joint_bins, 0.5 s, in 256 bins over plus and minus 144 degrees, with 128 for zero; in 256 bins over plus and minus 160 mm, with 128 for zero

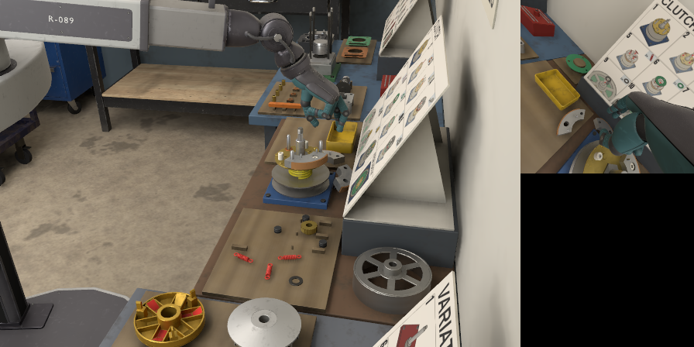R joints -6 81 126 -3 -50 10, 734 80 136, -11 4 -99, 99 -4 -11, 38, tips 16 45 119, 21 99 121, 4 99 123, -8 27 81, -16 28 72. Torso joints 702. Base. Camera 625 -1052 660, -2 87 -50, 100 0 -4

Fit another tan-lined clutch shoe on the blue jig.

118 127 166 106 111 184 105 128 128 128 128 128 128 128 128 128 128 128 128 128 128 128 128 128 128 128
